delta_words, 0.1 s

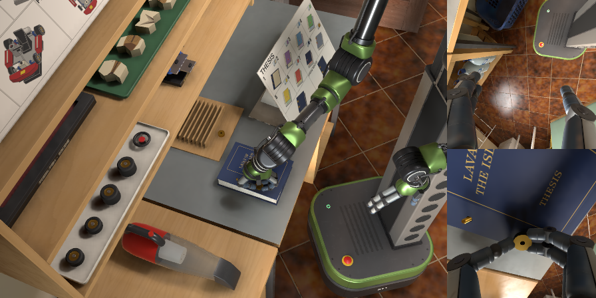R 9 1437 779, 4 100 0, 100 -4 7, 15, tips 0 -17 128, 12 16 129, -12 14 129. L 412 1367 668, -27 96 -6, 94 28 22, 126, tips 0 75 145, 12 -74 147, -12 -74 147. Base. Camera 1485, -6 84 55, 100 8 0

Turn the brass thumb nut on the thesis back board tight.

R right 0 cw 35 close 15t500515490i500488494m500490496 L right 0 B500500500
